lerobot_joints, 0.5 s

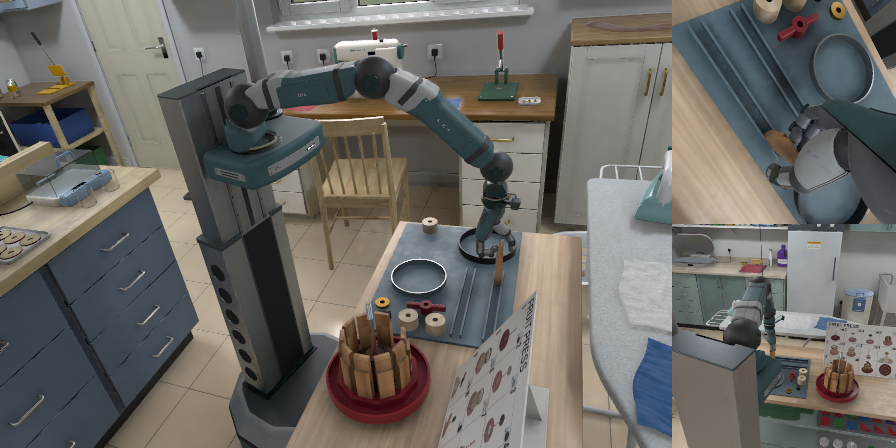R joints -21 75 61 44 171, 665 227 895, 52 31 -80, -69 -41 -60, 15, tips 16 39 123, 23 69 92, 5 70 98. Torso joints 821. Base. Camera 1039 -834 1699, -57 63 -53, 79 59 -14
{"j1.pos": -21.4, "j2.pos": 74.7, "j3.pos": 61.2, "j4.pos": 44.2, "j5.pos": 170.6, "grip.pos": 16, "thumb_x.pos": 16.0, "thumb_y.pos": 39.2, "thumb_z.pos": 123.3, "index_x.pos": 22.8, "index_y.pos": 68.9, "index_z.pos": 92.0, "middle_x.pos": 4.9, "middle_y.pos": 69.9, "middle_z.pos": 98.3, "t1.pos": 821.4, "forward.pos": 0.0, "left.pos": 0.0, "turn_left.pos": 0.0}

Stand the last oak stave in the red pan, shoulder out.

{"j1.pos": -21.4, "j2.pos": 74.7, "j3.pos": 61.2, "j4.pos": 44.1, "j5.pos": 170.6, "grip.pos": 22, "thumb_x.pos": 16.0, "thumb_y.pos": 33.2, "thumb_z.pos": 124.3, "index_x.pos": 22.8, "index_y.pos": 69.0, "index_z.pos": 92.0, "middle_x.pos": 4.9, "middle_y.pos": 70.0, "middle_z.pos": 98.3, "t1.pos": 821.4, "forward.pos": -0.1, "left.pos": 0.0, "turn_left.pos": 0.0}
